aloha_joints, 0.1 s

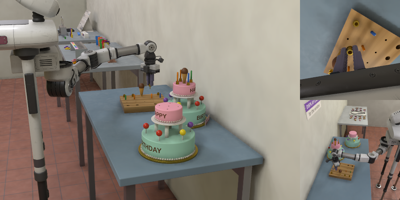R joints -64 98 86 65 84 97 144, 785 331 114, 0 0 -100, 56 -83 0, 14. Torso joints 552. Base. Camera 147 -1759 709, 28 91 -30, 96 -29 0
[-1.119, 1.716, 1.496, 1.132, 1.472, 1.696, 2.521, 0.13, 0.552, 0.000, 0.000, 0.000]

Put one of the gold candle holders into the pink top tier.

[-1.135, 1.760, 1.456, 1.264, 1.425, 1.734, 2.395, 0.07, 0.552, 0.000, 0.000, 0.000]
